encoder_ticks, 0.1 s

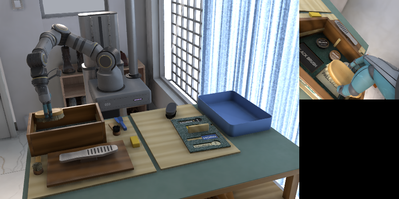R joints -63 -61 -92 106 -54 53 -17, 353 -311 119, -15 0 -99, 99 0 -15, 42, tips 13 11 104, 18 66 105, 4 66 106. Torso joints 509. Base. Camera 1516 -239 659, -87 27 -41, 31 95 -3
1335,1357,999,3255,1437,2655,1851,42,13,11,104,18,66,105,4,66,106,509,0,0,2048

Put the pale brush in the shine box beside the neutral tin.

1332,1353,985,3262,1426,2639,1850,28,14,25,102,18,56,104,4,59,104,509,0,0,2048
